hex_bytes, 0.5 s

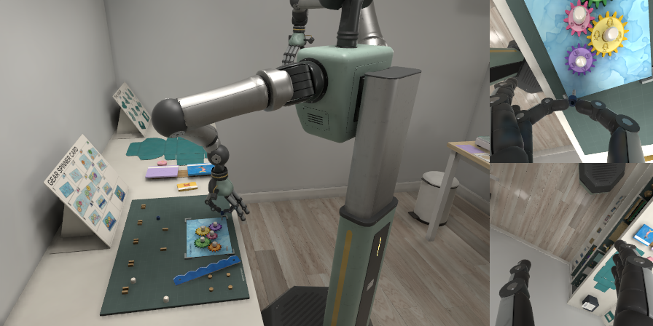R 264 257 1741, 0 100 0, -72 0 -69, 126, tips 0 -75 145, 23 74 147, 0 74 147, -23 74 147. L -75 698 1052, 5 100 -2, -96 5 28, 8, tips 0 15 129, 23 -86 140, 0 -11 131, -23 -89 140. Base. Camera 744, 1 42 91, 100 -1 0

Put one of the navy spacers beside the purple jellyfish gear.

800800800800800800000800800800800800800800800800800800800817816838800800800FFF800800800800800800800800800800800800800800800
